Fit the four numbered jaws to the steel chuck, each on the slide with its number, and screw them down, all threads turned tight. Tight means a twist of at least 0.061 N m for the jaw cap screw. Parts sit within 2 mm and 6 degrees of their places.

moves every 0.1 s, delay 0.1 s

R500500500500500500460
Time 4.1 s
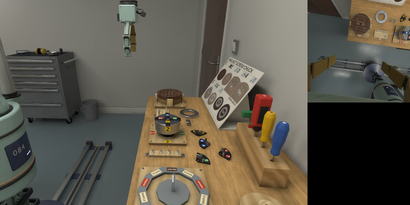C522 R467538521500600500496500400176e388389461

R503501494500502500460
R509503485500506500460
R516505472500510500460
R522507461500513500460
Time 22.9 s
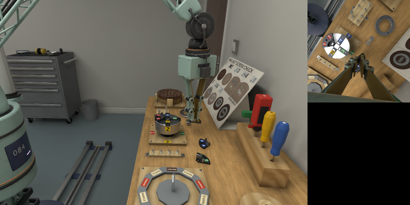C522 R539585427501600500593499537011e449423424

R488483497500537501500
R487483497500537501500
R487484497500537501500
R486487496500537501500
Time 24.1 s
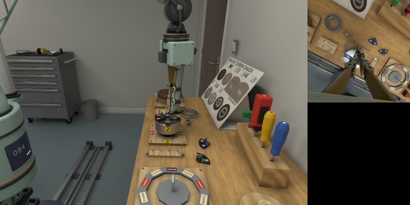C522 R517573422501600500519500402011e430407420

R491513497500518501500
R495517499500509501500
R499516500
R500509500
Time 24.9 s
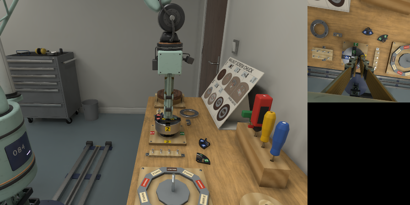C522 R513580421500600500496500400011e433409420

hold
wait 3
R500502500
R500503500
R501505500
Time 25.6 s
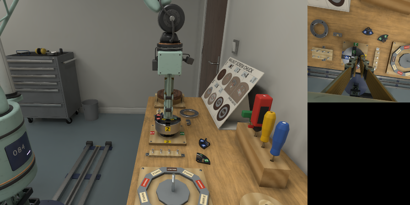C522 R513581421500600500496500400011e434409420

R500505500
R500504500
R500503500
hold
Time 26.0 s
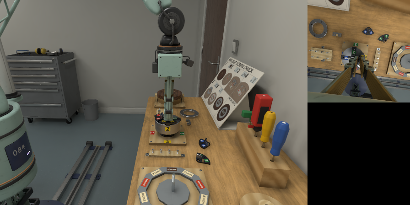C522 R513583421500600500496500400011e435410420

R500501500
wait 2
R500500500500500500512
R500499500
hold
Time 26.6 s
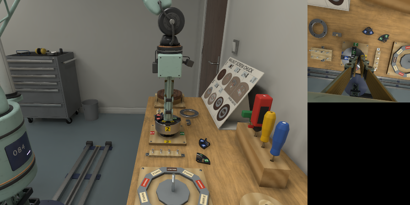C522 R514583421500600500496500400016e435410420

hold
hold
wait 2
R500490500
R501481498500502500513
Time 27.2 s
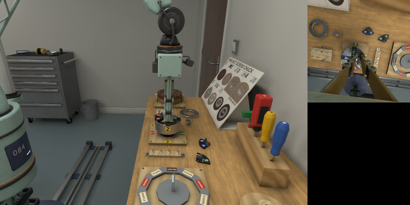C522 R513582421500600500496500400023e434410420

R508481489500509500500
R517490479500516501500
R526502469500524501500
R529511463500530500500
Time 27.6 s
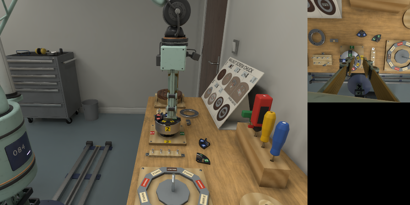C522 R518576415500600500479500402036e433408418

R529521463500532500500
R528525464499532499500
R528527465499531498500
R527527466499530498500
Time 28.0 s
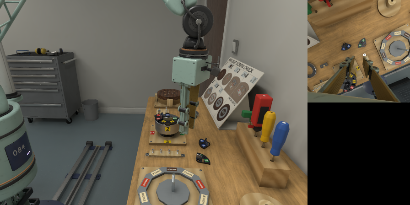C522 R531585399499600501436499423036e444419408

R523524470499526499500
R518520477499520498500
R511518486498512498500
R504516494498505498500
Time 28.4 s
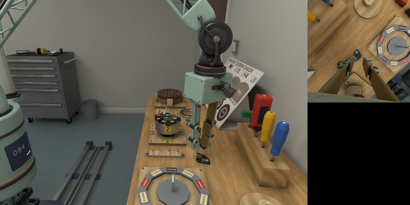C522 R540595387499600501413499451036e455431400

R501510499
R499503500
R500500501
hold
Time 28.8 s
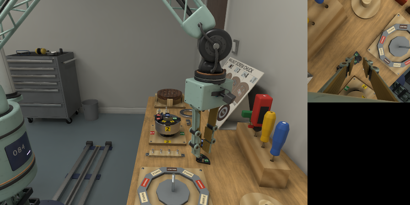C522 R540598387500600500412500452036e455432400

hold
hold
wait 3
R500506500500500500488
R500513500
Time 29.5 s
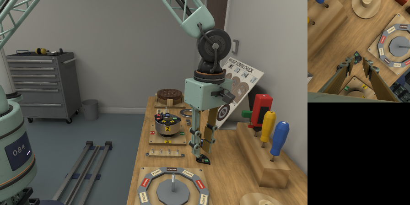C522 R540598387500600499412500452036e456432400

R500515499
R500512499
R500506500
hold
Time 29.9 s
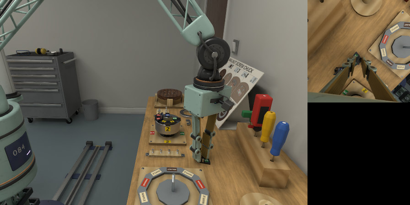C522 R540603387500600500412500452024e458435400

hold
R500500500500500500476
hold
hold
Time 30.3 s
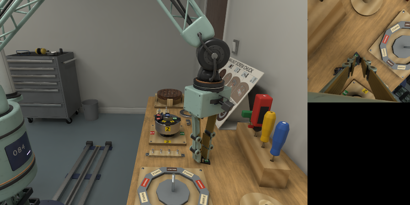C522 R540604387500600499412500452024e458435400

hold
hold
hold
hold
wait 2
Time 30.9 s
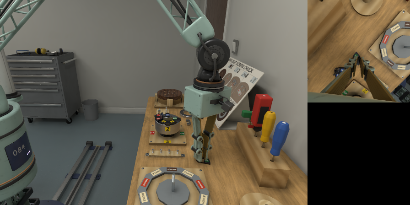C522 R540604387500600500412500452011e458435400

hold
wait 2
R500490500
R499480502500501500500
R494473511500505500500
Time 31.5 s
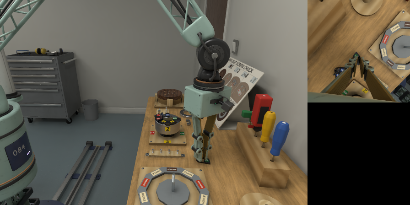C522 R540603387500600499412500452011e457434400

R490472521500509500500
R485470531500512501500
R483468535500514501500
R481468536501515501500
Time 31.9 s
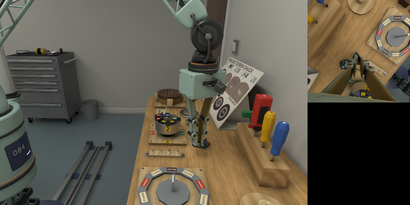C522 R536590395501600499407501463011e450425405

R481468536501515501500
R480471538501515501500
R480476539501515502500
R481485539501514502500
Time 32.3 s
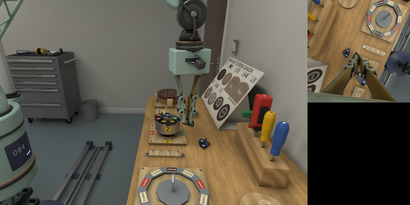C522 R527576413502600499401502488011e436412417

R482495536502512502500
R487506526502508501500
R493513514501504501500
R498518505501502501500
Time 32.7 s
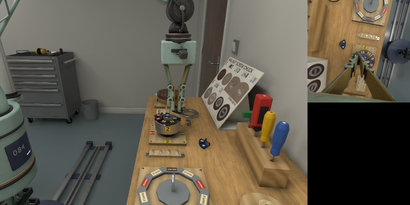C522 R520575426501600499400501503011e434410423

R499516501
R500509500
hold
hold
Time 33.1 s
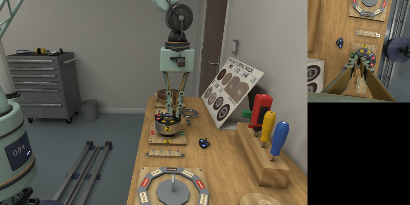C522 R520580427500600500400500504011e437412423

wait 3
R500500500
hold
hold
R500502500
R500504500
R500505500
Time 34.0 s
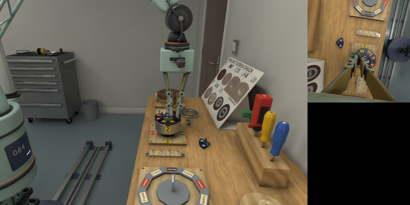C522 R520581427500600500400500504011e437412423

R499504500
R499504500
R500504500
hold
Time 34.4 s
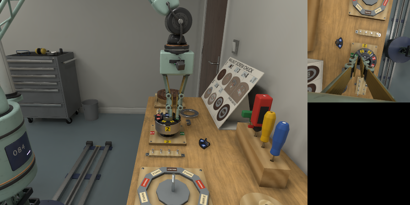C522 R520583427500600500400500504011e438413424

hold
R500501500
R501500500500500500512
hold
R500499500
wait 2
